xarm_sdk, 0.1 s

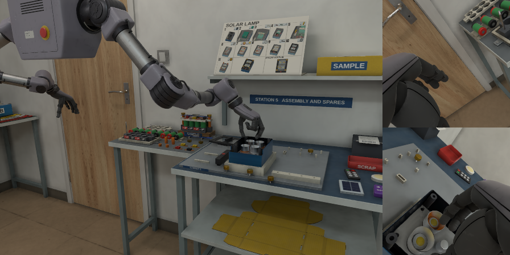R 394 -623 130, 1 1 -100, 19 -98 -1, 41, tips 15 18 124, 23 75 126, 5 75 126, -11 40 66, -27 38 59. L 275 360 178, 0 0 -100, -100 0 0, 96, tips 15 12 123, 26 -105 124, 5 -106 125, -16 -106 122, -40 -102 103. Base. Camera -752 -979 451, 85 47 -23, 48 -88 -3
right.set_servo_cartesian([393.9, -623.2, 129.7, -179.6, -0.9, 10.8])
right.set_gripper_position(367)
right.move_thumb(15.4, 18.3, 124.5)
right.move_index(23.0, 74.9, 125.7)
right.move_middle(5.0, 74.7, 125.7)
right.move_ring(-11.3, 39.9, 66.0)
right.move_little(-27.1, 37.9, 59.3)
left.set_servo_cartesian([274.5, 360.0, 178.3, 180.0, 0.0, -90.0])
left.set_gripper_position(850)
left.move_thumb(15.0, 12.0, 123.1)
left.move_index(25.9, -105.4, 124.4)
left.move_middle(5.0, -106.2, 125.3)
left.move_ring(-16.1, -106.4, 121.7)
left.move_little(-39.7, -102.0, 103.2)
base.move(0.0, 0.0, 0.0)

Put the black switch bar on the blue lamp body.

right.set_servo_cartesian([390.8, -617.6, 129.7, -179.4, -1.1, 20.5])
right.move_thumb(15.5, 18.4, 124.5)
right.move_index(23.5, 75.5, 125.7)
right.move_middle(5.0, 74.6, 125.8)
right.move_ring(-11.5, 39.9, 65.3)
right.move_little(-27.4, 37.8, 59.4)
left.set_servo_cartesian([274.5, 359.8, 178.2, 180.0, 0.0, -90.0])
left.move_thumb(15.0, 11.9, 123.1)
base.move(0.0, -0.1, 0.0)
